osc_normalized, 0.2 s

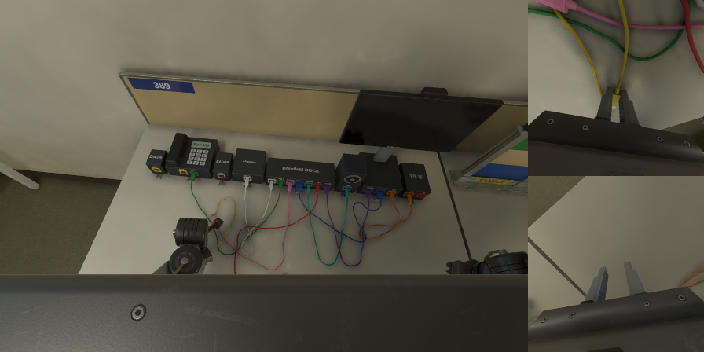R 196 -530 75, 0 1 -100, 42 91 1, 30. L 284 210 14, -9 13 -99, -82 -57 0, 13. Base. Head 0 60. Camera 117 0 829, 50 0 -87, 0 -100 0

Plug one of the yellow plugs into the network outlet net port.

[0.000, 0.000, 0.000, 0.000, 0.000, 0.000, 0.45, -0.001, 0.000, 0.047, -0.019, -0.014, 0.000, 1.00, 0.000, 0.000, 0.000, 0.000, 0.000]
